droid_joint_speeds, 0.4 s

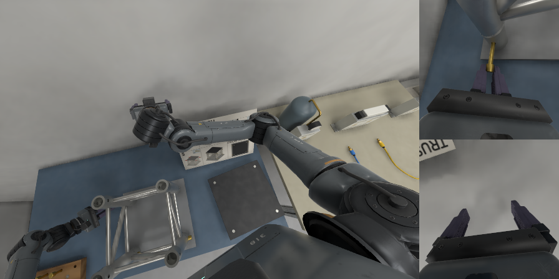R joints 52 13 -66 107 28 -100 54, 580 2 1158, 77 -7 -63, 22 96 16, 94. L joints 29 54 -54 47 -59 37 131, 420 436 782, 22 -70 -68, -84 23 -50, 17. Torso joints 506. Base. Camera 209 -28 1614, 32 -18 -93, -49 -87 0

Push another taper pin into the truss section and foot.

[0.00, 0.00, 0.00, 0.00, 0.00, 0.00, 0.00, 0.00, -0.26, 0.06, 0.27, 0.35, 0.10, -0.19, 0.16, 0.89, 0.000, 0.000, 0.000, 0.000]
